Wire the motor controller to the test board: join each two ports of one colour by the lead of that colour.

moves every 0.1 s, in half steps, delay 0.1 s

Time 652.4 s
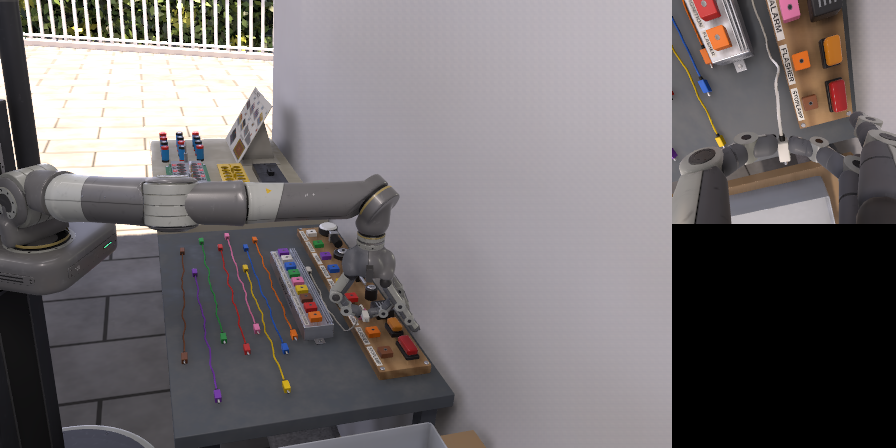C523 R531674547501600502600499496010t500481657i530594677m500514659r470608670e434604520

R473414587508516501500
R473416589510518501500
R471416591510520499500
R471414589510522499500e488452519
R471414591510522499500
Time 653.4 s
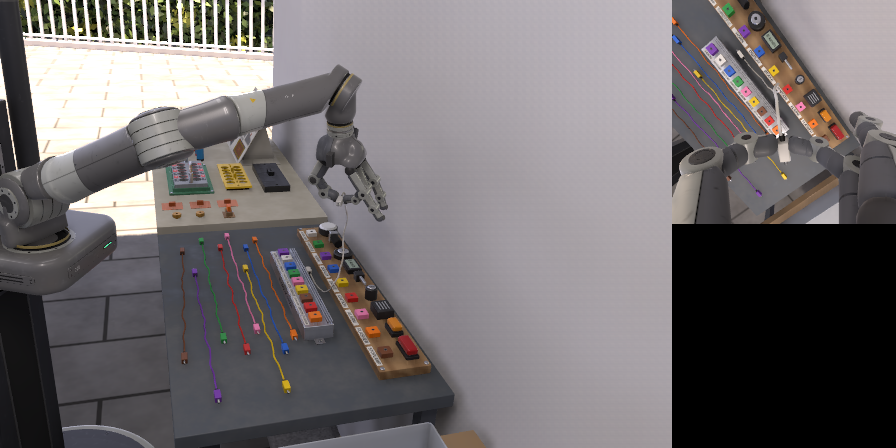C523 R515626597508598517591499459010t500481657i530594677m500514659r470608670e428576531

R466416586510522495500e493470533
R462416584508522495500e487468533
R460418584508522495500e490468537
R456420587509522493500e487468535
R450422587509522493500e478460540
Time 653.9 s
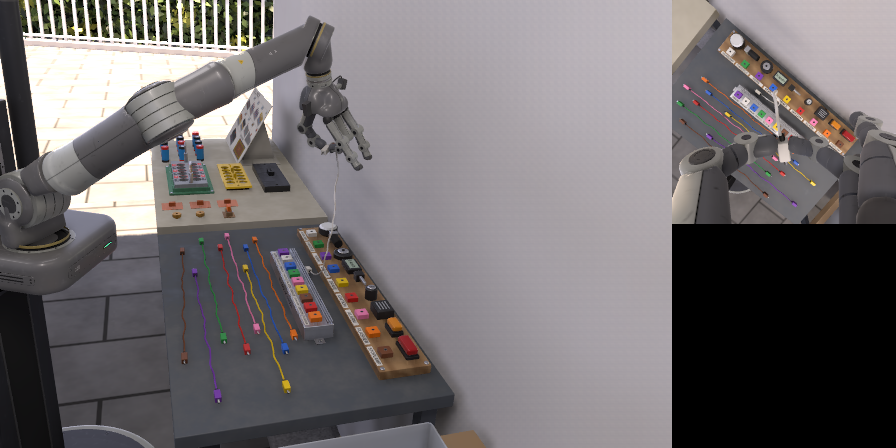C523 R505602622517596522580500440010t500481657i530594677m500514659r470608670e426567541

R442426584507522493500e470452541
R436430583507520493500e472458539
R428436582507520493500e474466537
R422442580507522493500e466460538
R415450577507522491500e453450537
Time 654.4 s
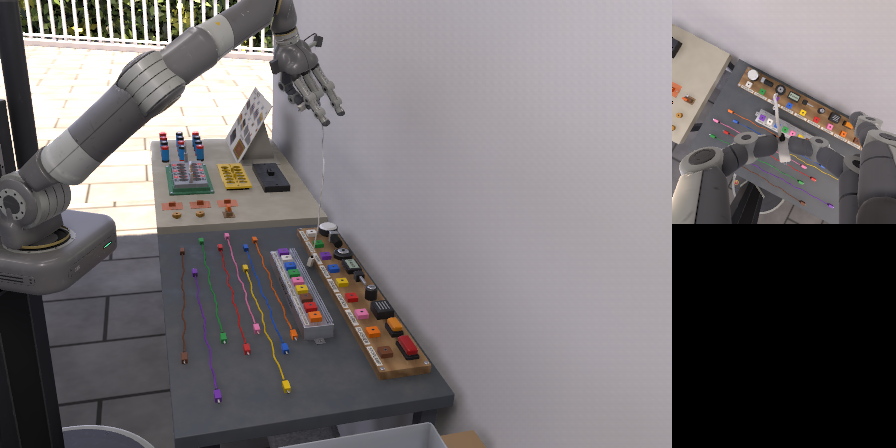C523 R488582645528593524565500424010t500481657i530594677m500514659r470608670e418556553

R407456574505522491500e445448536
R402462570505522491500e441450538
R398468568507522491500e438454540
R394476565505522491500e434458543
R392480563505522491500e432462547
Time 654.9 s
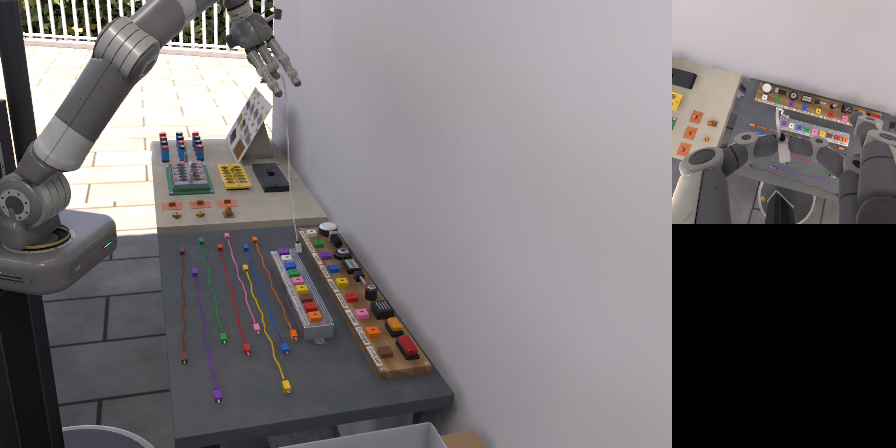C523 R462570666541589521546500411010t500481657i530594677m500514659r470608670e403542564

R390486561505522491500e433466551
R387492560503520492500e437474555
R387498556503520492500e459488556
R391504551503520492500e488506561
R402512544501520492500e504516564
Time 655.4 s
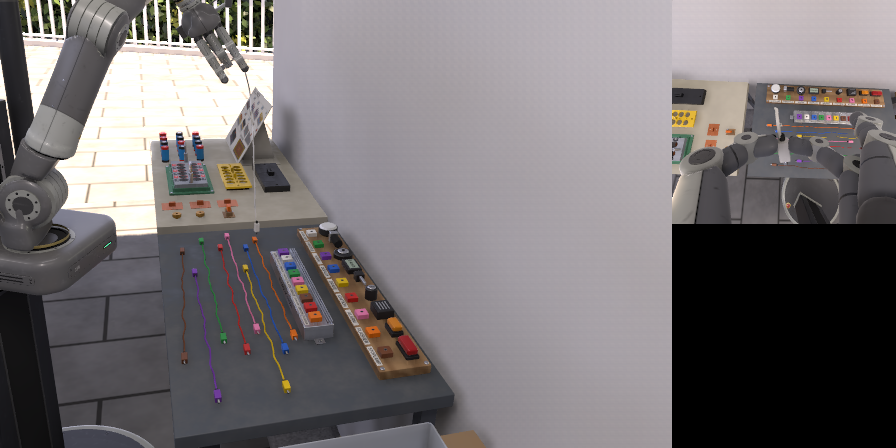C523 R431567683552584514526500404010t500481657i530594677m500514659r470608670e386534578

R409520539501518492500e496516565
R411530537501518492500e476508561
R409550533501520492500e464506560
R422574524501520492500e469506551
R462598504501522492500e487508531
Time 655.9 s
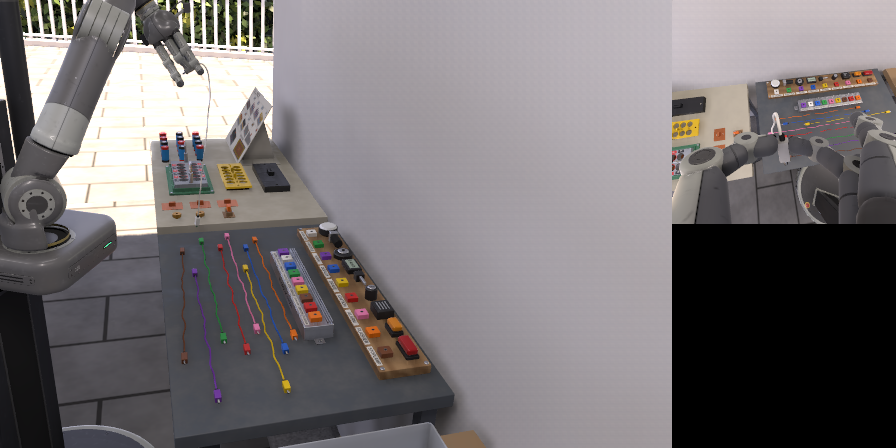C523 R405575694561579505508500400010t500481657i530594677m500514659r470608670e381537595

R504612481501522492500e506510516
R537612468499522492500e519510506
R557606462499522492500e525512506
R564600459499522492500e529514507
R570594459497522492500e531518509
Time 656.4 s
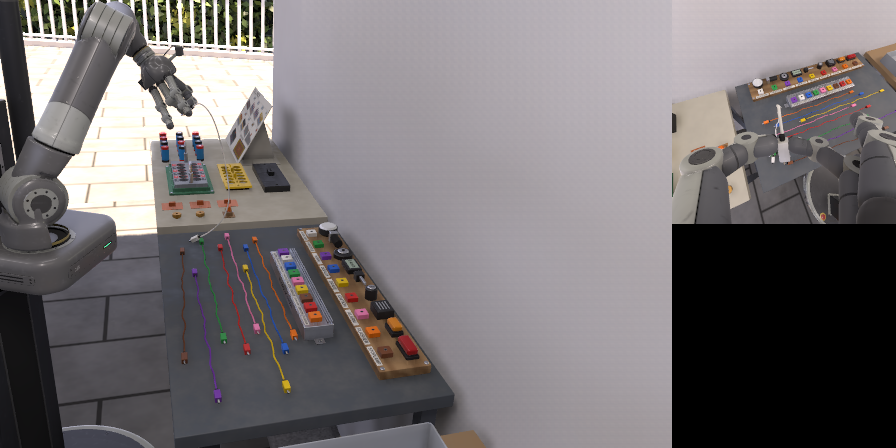C523 R407604689568573490486500401010t500481657i530594677m500514659r470608670e383540600

R576590458497522492500e533524513
R580586458497522490500e538528514
R582584458497522490500e540532518
R582584458497522492500e542536520
R584582457497522492500e544540520
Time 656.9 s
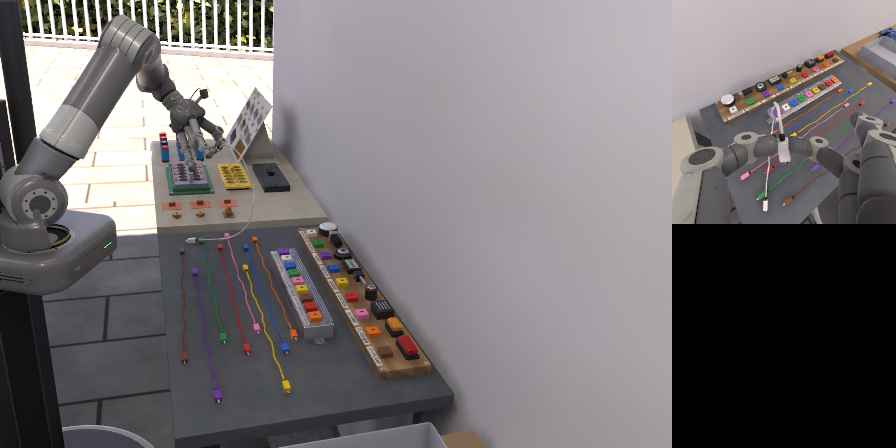C523 R429630677570566473465500406010t500481657i530594677m500514659r470608670e393547604

R586578459497522492500e546544519
R588578459497520492500e548550519
R589578461495518492500e548552515
R589578461495514494500e549556511
R589578463497512494500e551558505
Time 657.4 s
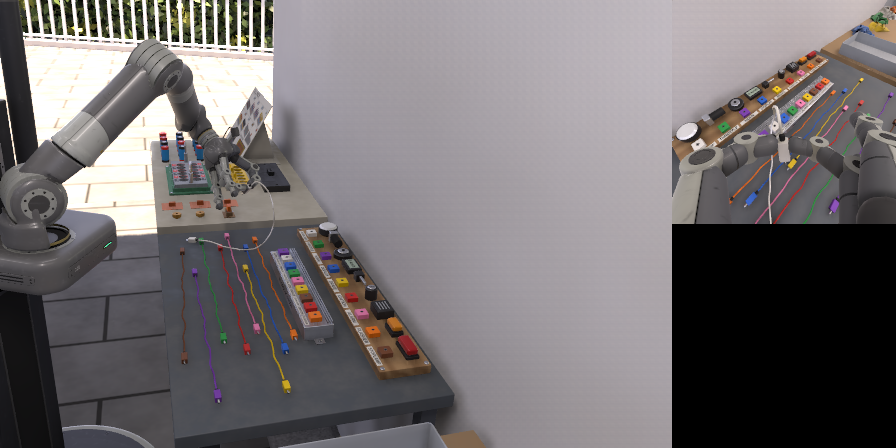C523 R453652665568560456446500416010t500481657i530594677m500514659r470608670e406561610

R589578463500510496500e550560501
R587580465500506498500e550562497
R577580470500504498500e546562497
R564574476500502498500e538558498
R545562483e528546497
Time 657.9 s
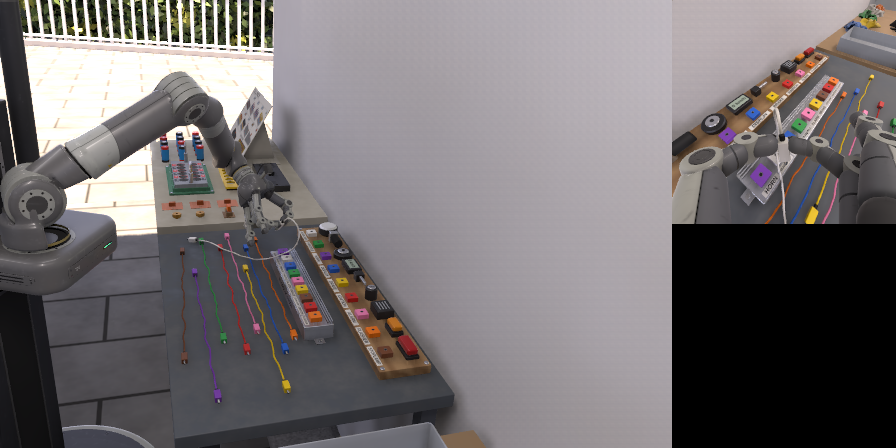C523 R478675655565556449438500422010t500481657i530594677m500514659r470608670e420578611

R527550489e520536498
R514536495e512524499
R506526497e508516499
hold
hold
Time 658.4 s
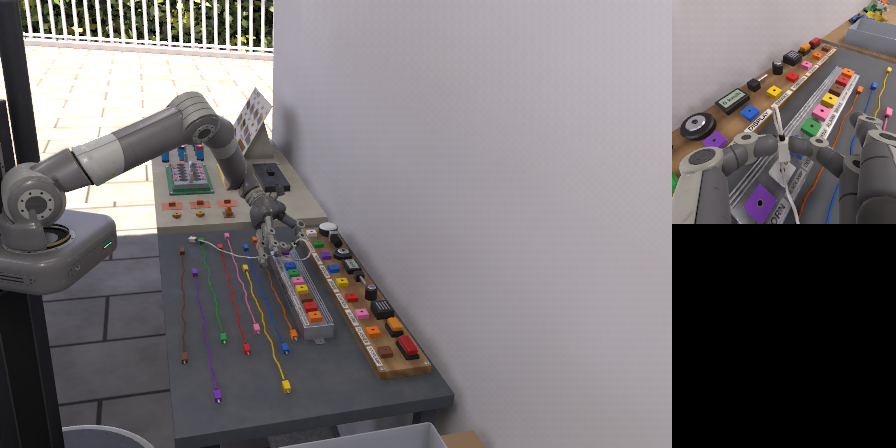C523 R485688652565556448438500422010t500481657i530594677m500514659r470608670e425588611

hold
R500500500
hold
hold
R496508504
R495516509t500503499m500494497
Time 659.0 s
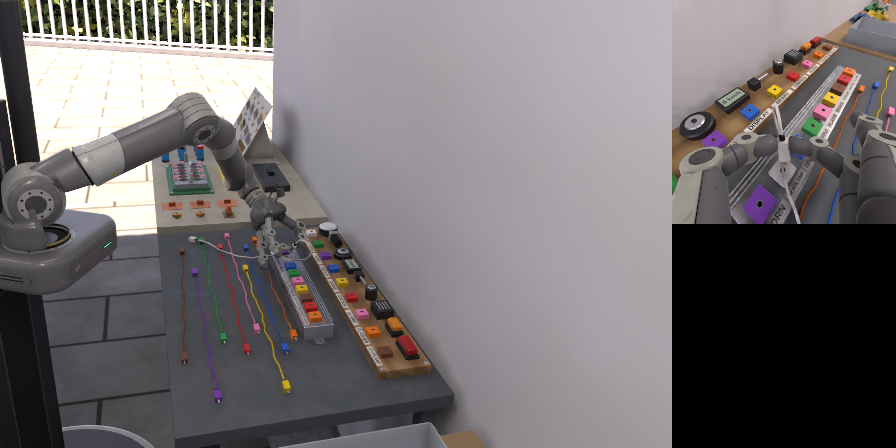C523 R485688652565556449438500421010t500481657i530594677m500514659r470608670e425588611

R495518509
R496516504t500502500i500501499m500495498
R498512502i500503498r500501499
R496510502i500505498m500496498r500502498
R492504505i500505497r500503498
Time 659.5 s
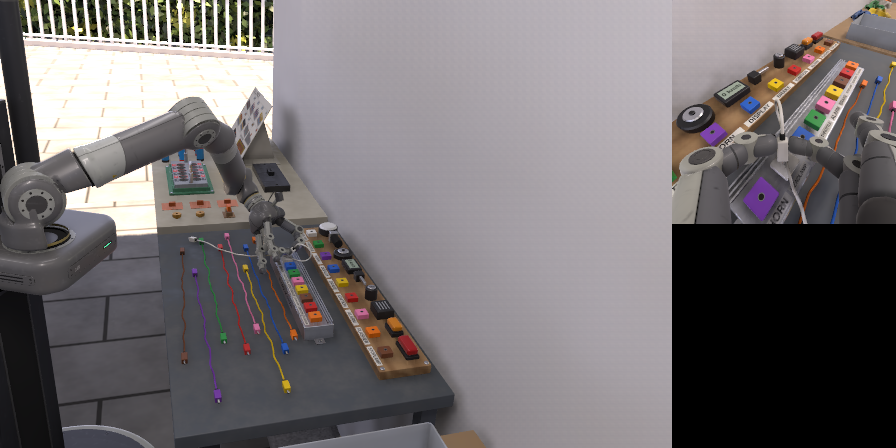C523 R484693654565556449438500422010t500481658i530595676m500514659r470608670e425592614

R488500505i500505498r500500499
R487498507i500504498r500498501
R485500508m500497499r500499500
R485504508i500502499r500497501
R488506505i500502499
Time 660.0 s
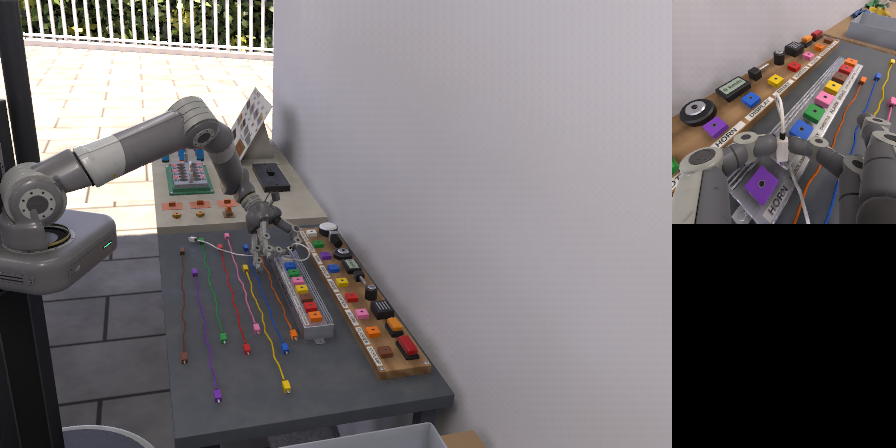C523 R481693655565556449438500421010t500480658i530602673m500514659r470608670e423591615

Rr500497502
R502502498
R504502496
R500500498
R498500500
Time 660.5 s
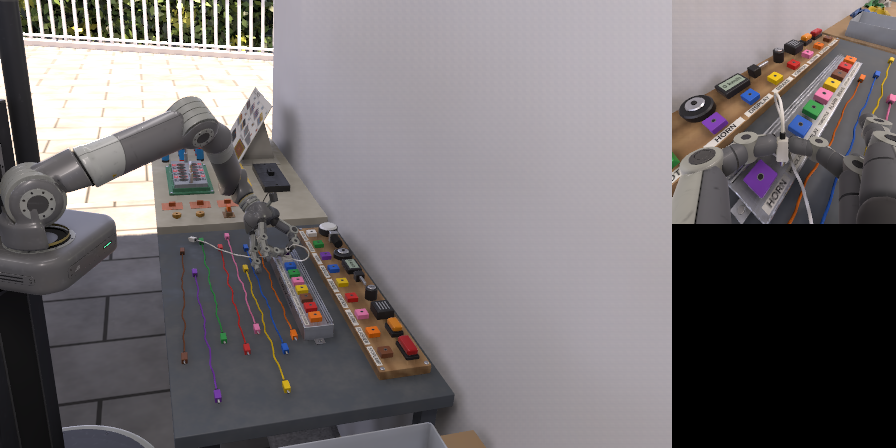C523 R480694656565556449438500422010t500481658i530604672m500514660r470605671e423592616

hold
R502500498
Rt500505498i500503498m500494497r500502499
Rt500511494i500504497m500484491r500503498
Rt500518488i500501499m500473481r500501499
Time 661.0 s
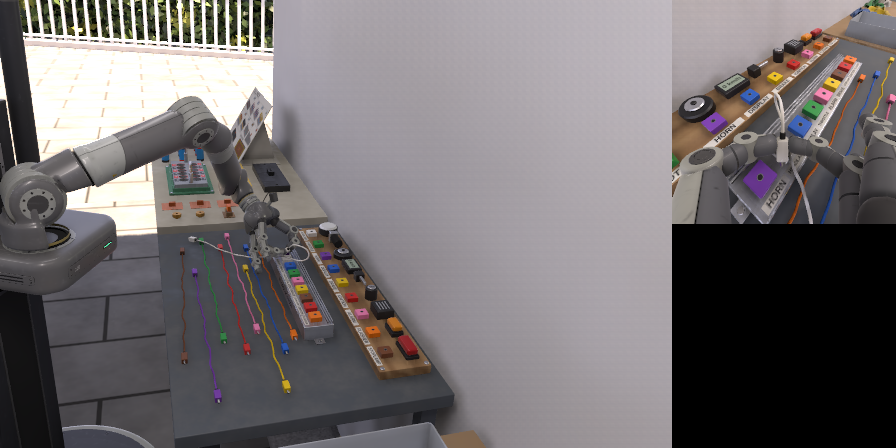C523 R480694656565556449438500422010t500481658i530604672m500514660r470605671e423592616

R500502498t500522486i500496502m500468476r500497501
R500504498i500492504m500469477r500494503
R500508498i500492504m500468477r500492504
R500512498i500493503r500492504
R500516498i500496502e506514499
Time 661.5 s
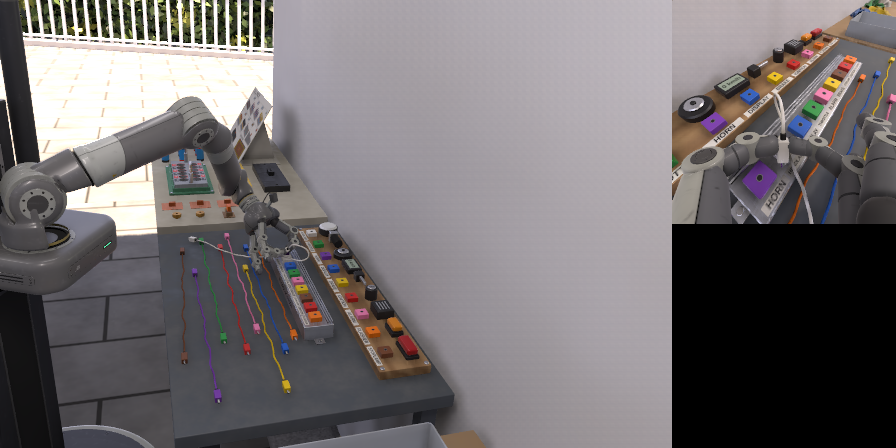C523 R480694655565556449438500421007t500483656i530600673m500513658r470601673e423592616

R500522496e508518499
R500526498
R502524498i500498501r500498501
hold
hold
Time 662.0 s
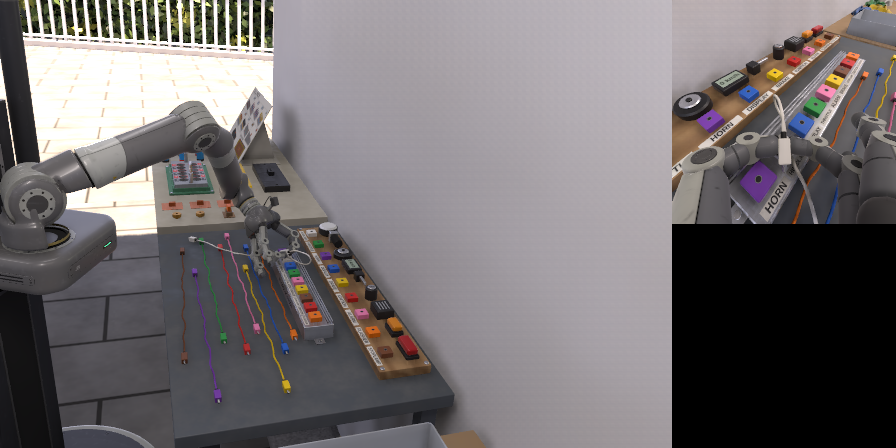C523 R481697655565556449438500421006t500484656i530596675m500513658r470596676e424594616

hold
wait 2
R498510500
R498506500
R498500500
R498496500
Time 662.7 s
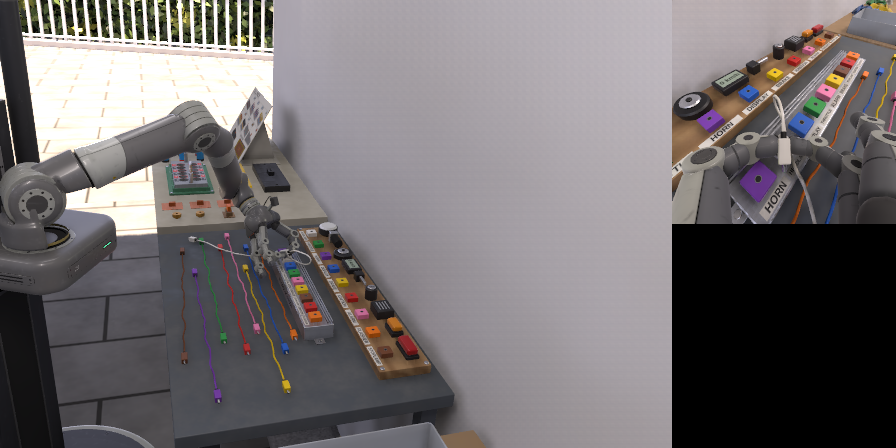C523 R481697655565556449438500421006t500484656i530595676m500513659r470595676e424594616

hold
hold
hold
hold
hold
R502496500
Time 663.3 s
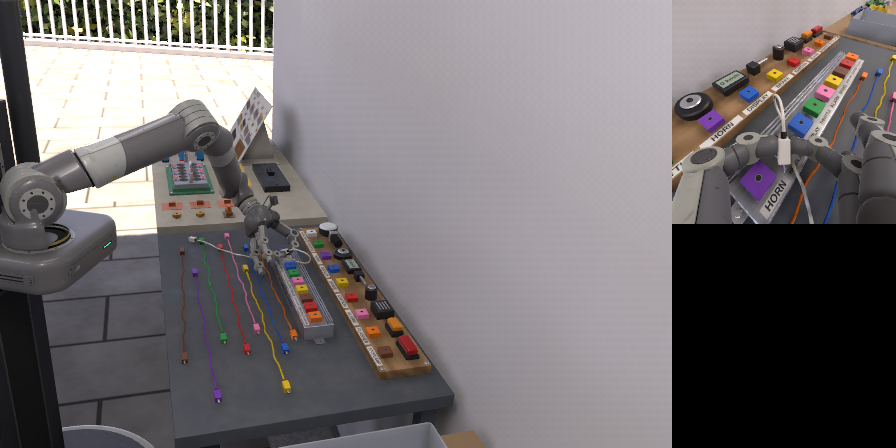C523 R480696655565556449438500421006t500484656i530595676m500513659r470595676e424594616

R502492500
R500490498
R498490498
R500490500
R500492500
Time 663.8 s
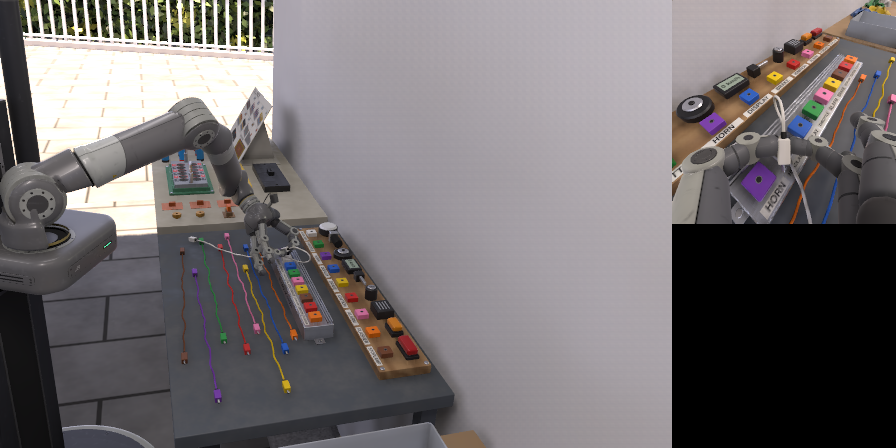C523 R480694655565556449438500421006t500484656i530595676m500513659r470595676e424592616

R500492500
R500490500
R500488500
R502488500
R508490495
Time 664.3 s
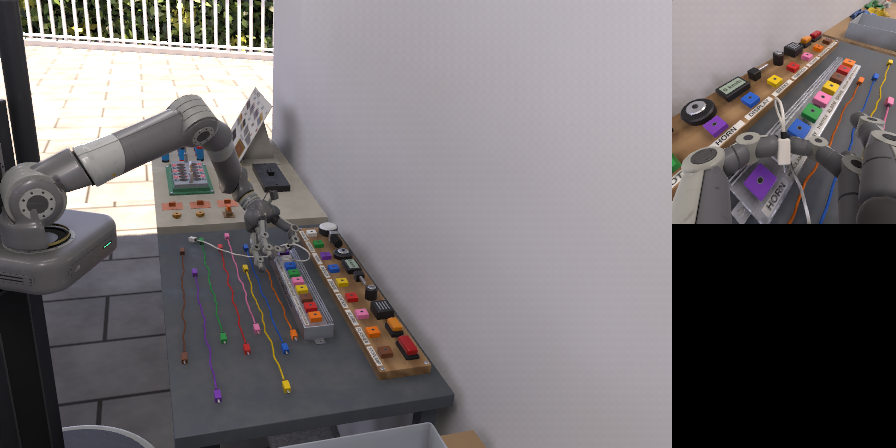C523 R480692655565556449438500421006t500484656i530595676m500513659r470595676e423590615

R513492489
R519494484
R520496484e512502483
R511498491
R504500496
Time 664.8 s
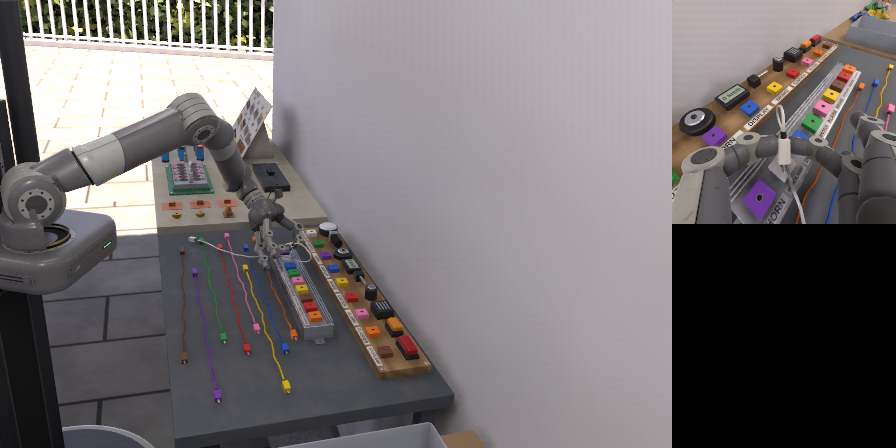C523 R484690652565556449438500421006t500484656i530595676m500513659r470595676e425589612

hold
hold
R490502505
R483504512
R481508514
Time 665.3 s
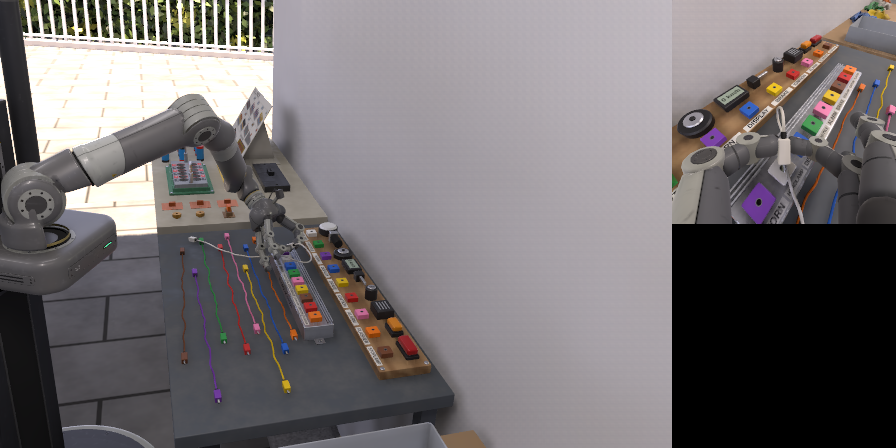C523 R484690652565556449438500421006t500484656i530595676m500513659r470595676e425589612

R483512512
R489514507
R496516502
R502514500
R502510500
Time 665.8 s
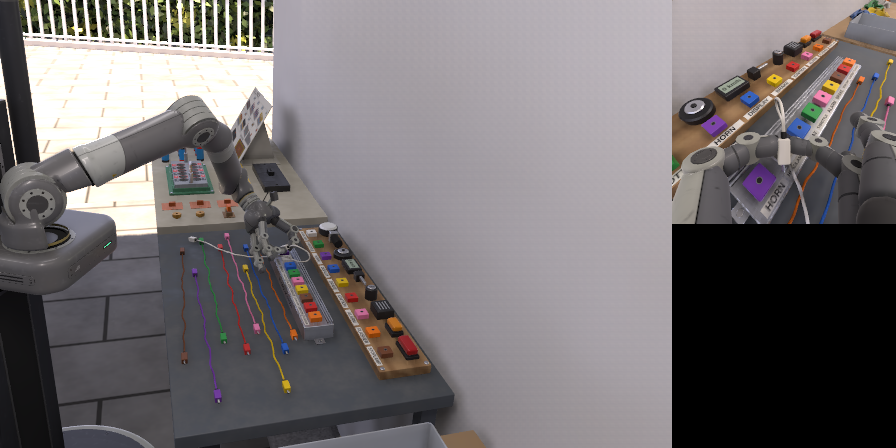C523 R481693655565556449438500422006t500484656i530595676m500513659r470595676e423591615

R498506502
R498506500
hold
hold
hold
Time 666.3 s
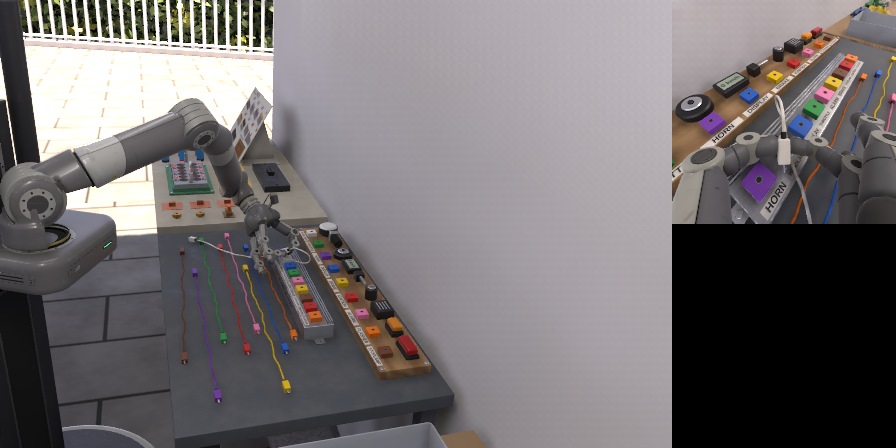C523 R481695655565556449438500421006t500484656i530595676m500513659r470595676e424593616

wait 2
R498504500
R498506500
R500508500
R502510498
R502512496
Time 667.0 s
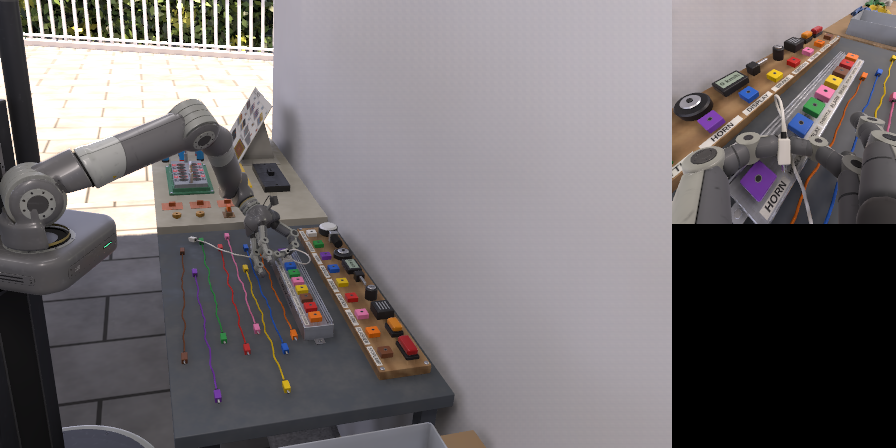C523 R481696655565556449438500421006t500484656i530595676m500513659r470595676e424593616

R502516498
R502520498
R502524496
R502526496
hold
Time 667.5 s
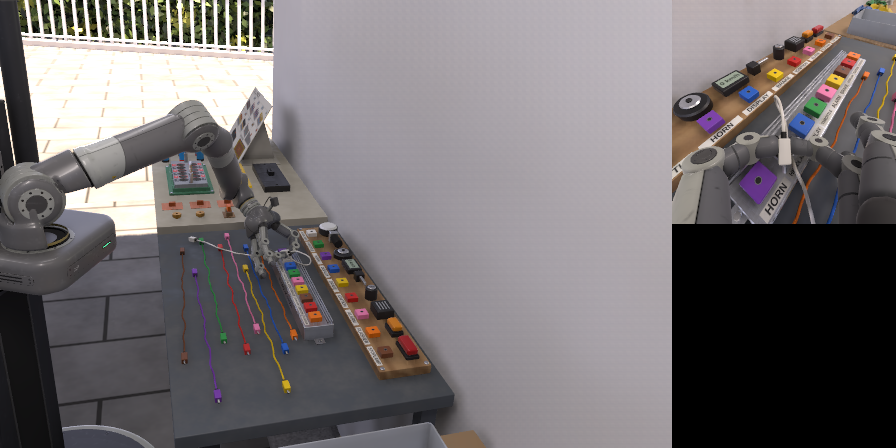C523 R481697655566556449438501421006t500484655i530595676m500513658r470595676e424594616

hold
R500516496e504514502
R500506498
R500502498
R500498498
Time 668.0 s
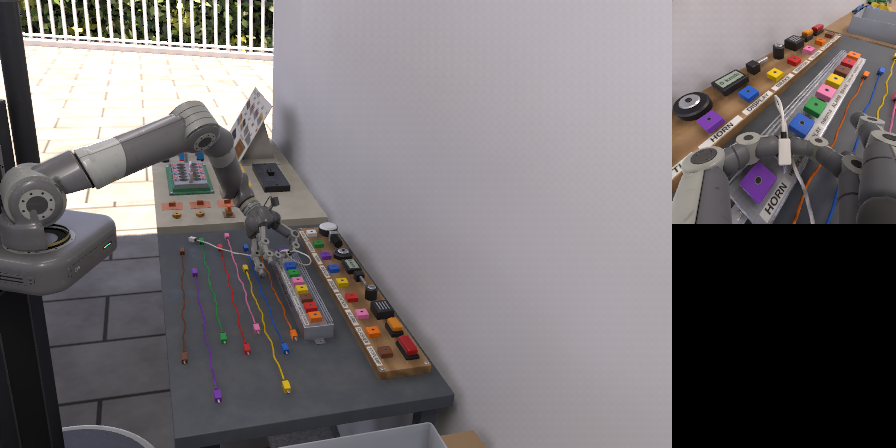C523 R481697655565557449438501421006t500484655i530595676m500513658r470595676e424594615

R500498500
hold
R502500498
hold
hold
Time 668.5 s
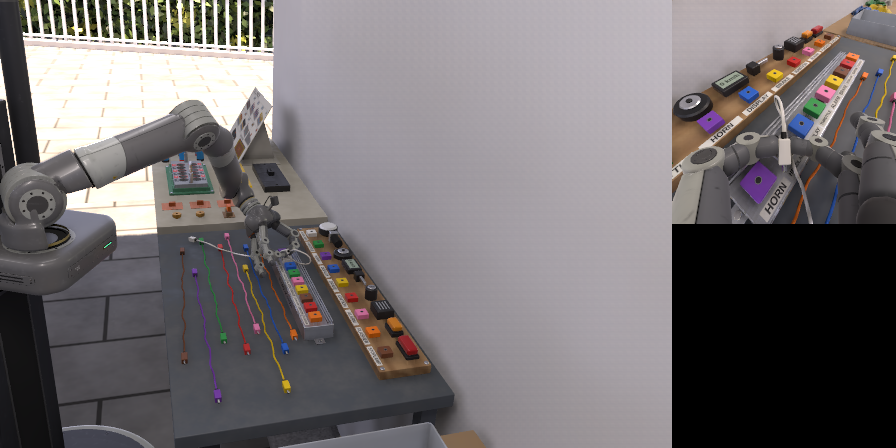C523 R481696655565556449438500421006t500484656i530595676m500513659r470595676e424594616

Rt500515492i500508496m500475484r500508496
Rt500505498i500517491m500490495r500520489
Rt500497502i500523486m500503501r500520488
Rt500496502m500504501r500516489
Ri500514490m500504501r500514489
R498500502i500509493m500503500
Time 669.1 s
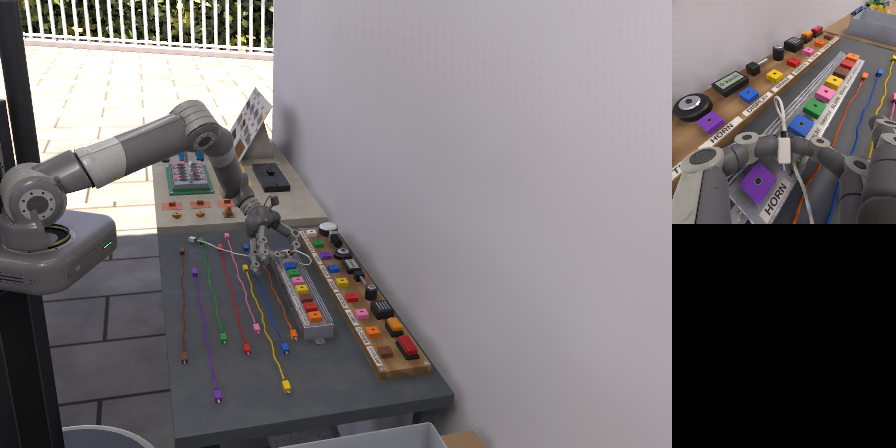C523 R481696655565556449438500421012t500481657i530615664m500516660r470614665e424594616

R498494502i500506495m500501500
R498488502
R496488500i500503497m500499500
R496494502
R498498502t500501500
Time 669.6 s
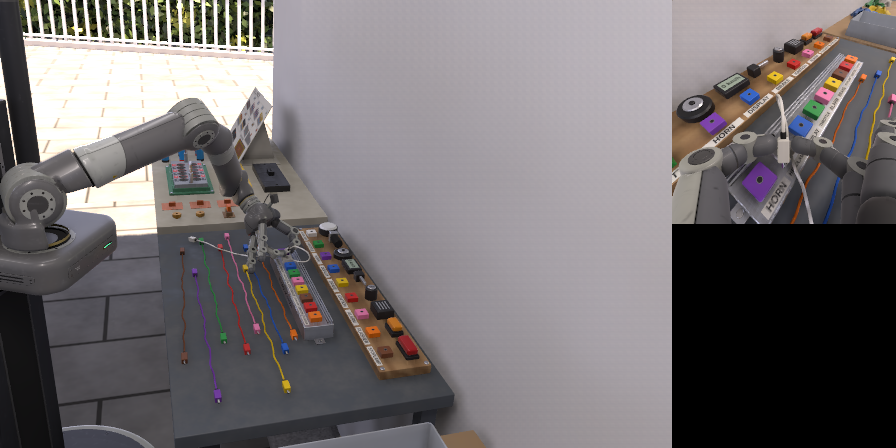C523 R480695655565556449438500421015t500480658i530622660m500518660r470624657e424592616

hold
hold
hold
hold
Rt500505500i500503497m500495500
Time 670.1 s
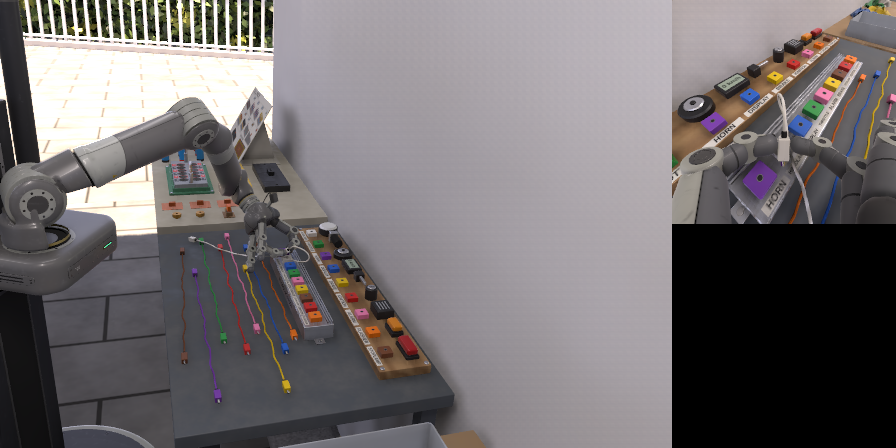C523 R480694656565556449438500421014t500480658i530622660m500518660r470624657e423592616

hold
Rt500501500m500495500
Rt500506495i500501499m500488492r500497502
R500500498t500514490i500498501m500475483r500493506
Rt500521485i500495504m500468474r500492506
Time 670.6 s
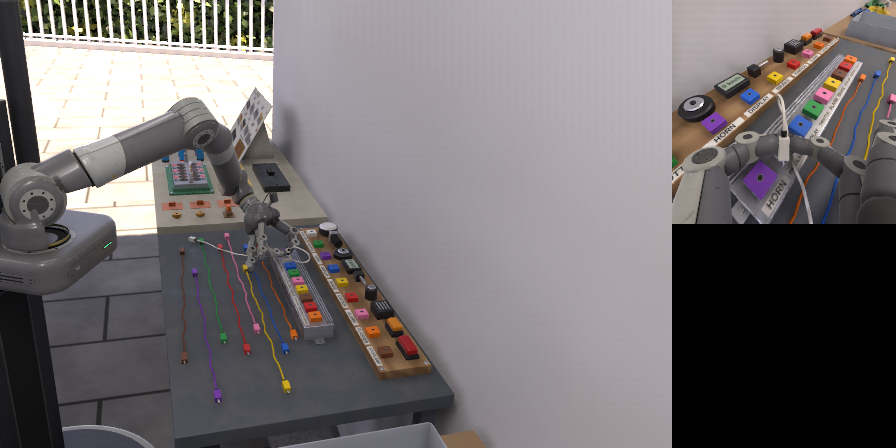C523 R480694656565556449438500421010t500482658i530621660m500515661r470623658e423592616

Ri500493505m500469477r500492506
Rt500521487i500495504m500468477r500492506
R500500498t500520488i500496502r500492505
R502500496i500499501r500492505
R503504494r500492505
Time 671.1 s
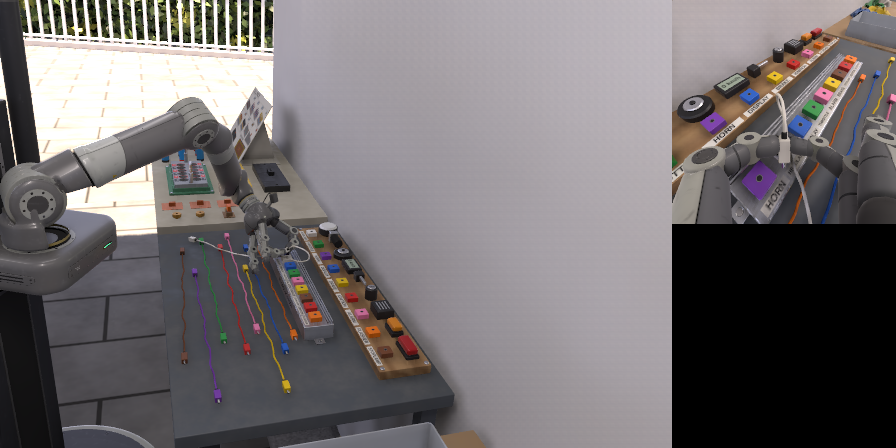C523 R480694655565556449438500421007t500484656i530609669m500514659r470612667e423592616

R502508498i500495503r500492505
R502512496i500497502r500492504
R502516496r500492504
R502520496i500498501r500493504
R501524494i500499500r500495503
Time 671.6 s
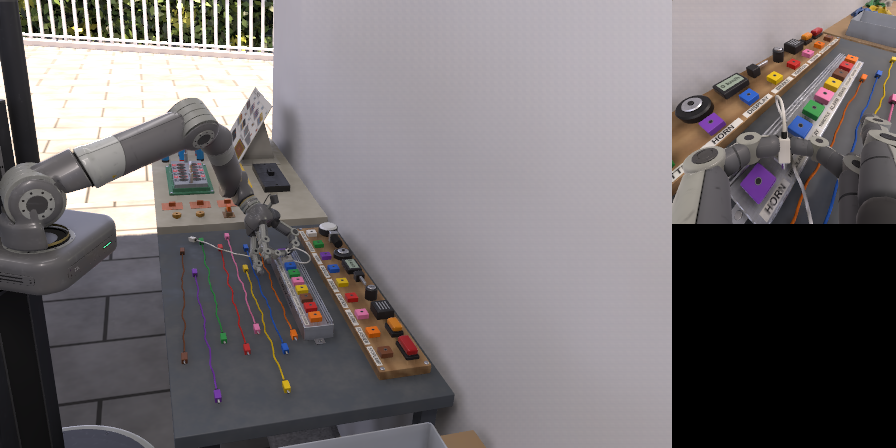C523 R481695655565556449438501421007t500484656i530606671m500514659r470600673e424593616

R501526494
Ri500498501
Ri500495502
hold
hold
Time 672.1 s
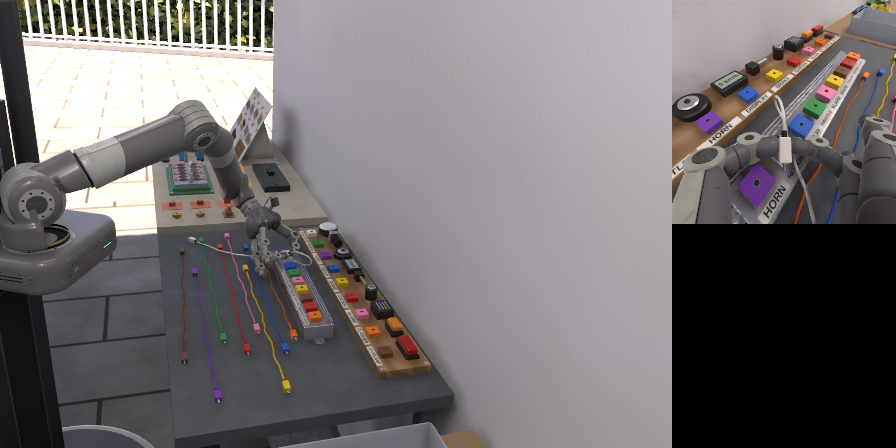C523 R481697654565556449438501421006t500485655i530603673m500514658r470595676e424594616

Ri500495502
R498514498
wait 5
R500510498
R498506500
R498502500
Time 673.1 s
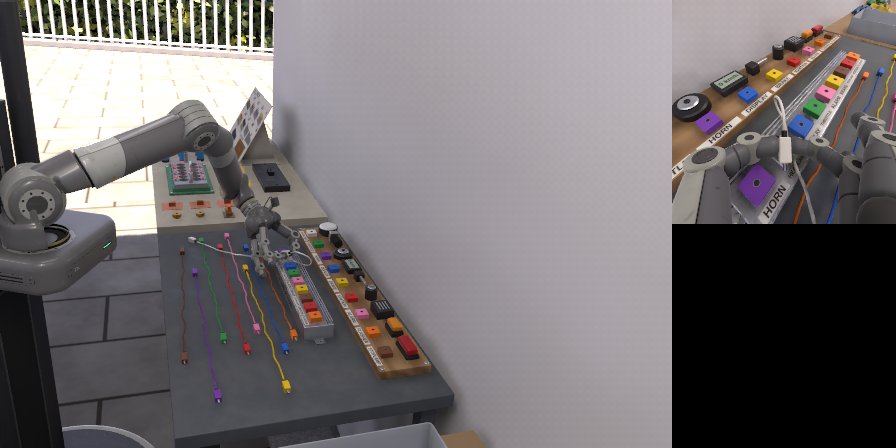C523 R481697654565556449438501421006t500485655i530595676m500514658r470595676e424594616

R500498500e504504498
hold
hold
hold
R500500498
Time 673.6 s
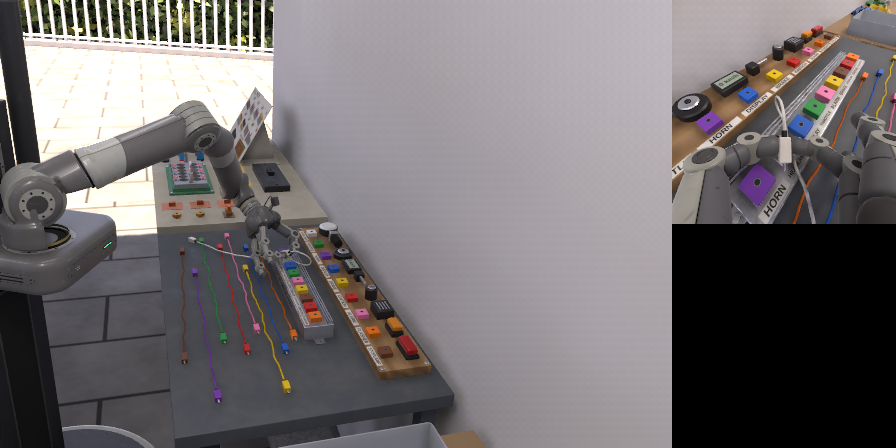C523 R481696655565556449438500421006t500485656i530595676m500514659r470595676e424594615

R500496498t500518489i500499501m500469478r500499500
R500482496t500516492i500497501m500473483r500498501
R497464494500496500500t500512494i500496502m500478487r500497501
R493450487503486506500t500509496m500482491r500497501
R488446477503474510500t500507497i500499500m500486493r500499500
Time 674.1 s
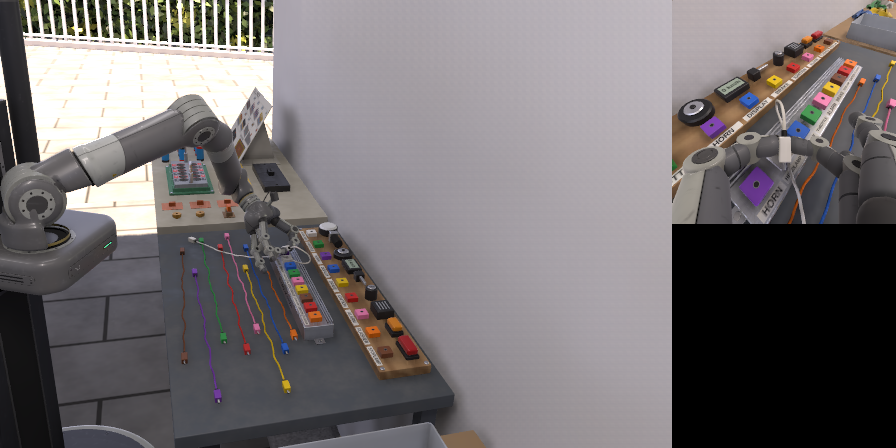C523 R481691654566557451440500420007t500484656i530593677m500514659r470593677e424590614

R484452465506460516500t500507497i500501500m500488494r500501500e514422398
R482462460506450520500t500506497i500502499m500489494r500502499e508416379
R479470456504446522500t500505498m500490495e481406389
R475478454500446524500m500491495r500501499e458402402
R473486452498446524500e460420400
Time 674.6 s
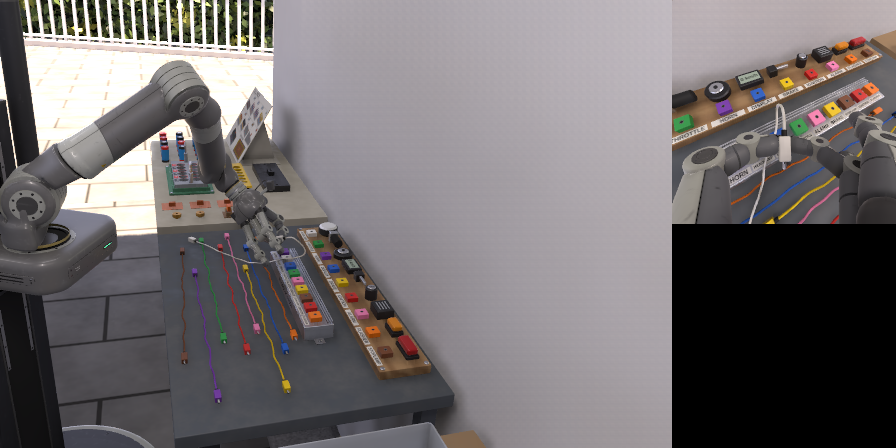C523 R476680644570569484480497402008t500483657i530593677m500515660r470593677e424566587

R475492450496446522500t500505498i500501500
R477494450494446521500r500501500
R477496454494448521500m500491496
R479498454492450521500
R482502458492454517500e475486426
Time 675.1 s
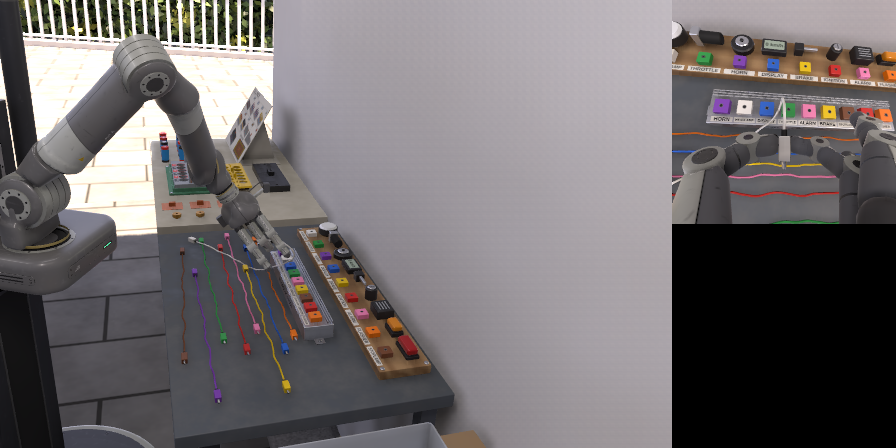C523 R468679632556582512532492406009t500483658i530595677m500515660r470595676e414550560

R484502463491460515500e480492442
R486504465489462513500e483494451
R486504465489462511500e494510440
R482506464487460511500e508530419
R482508460485458512500e512540416
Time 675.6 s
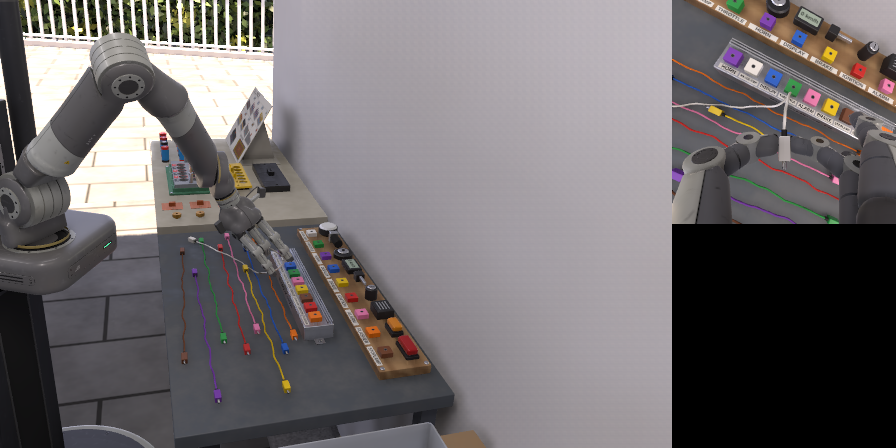C523 R463680621538590522567489427009t500483658i530594677m500515660r470595676e408548543

R480510458483452510500e511540427
R478514456481448510500
R477518452479446508500
R475522450476442504500
R473526452474438503500
